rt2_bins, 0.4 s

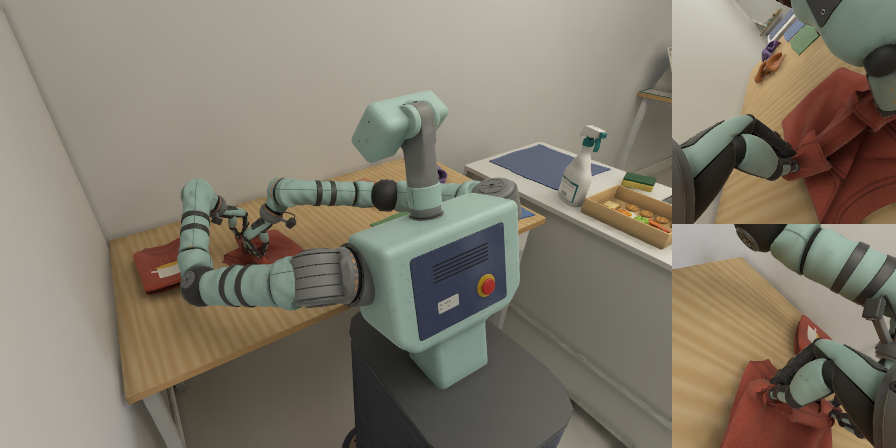R 490 254 851, -1 0 -100, 23 97 0, 0, tips 10 28 104, 17 38 104, 4 41 105. L 615 265 852, 0 0 -100, -31 95 0, 0, tips 12 -31 105, 18 -42 105, 6 -44 106. Base. Camera -401 466 1523, 74 -39 -55, -48 -87 -4

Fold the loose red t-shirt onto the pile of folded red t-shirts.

0 128 130 125 128 127 127 255 128 128 128 128 128 128 128 128 128 128 130 125 128 128 128 255 128 128 128 128 128 128 128 128 128 128 128 128
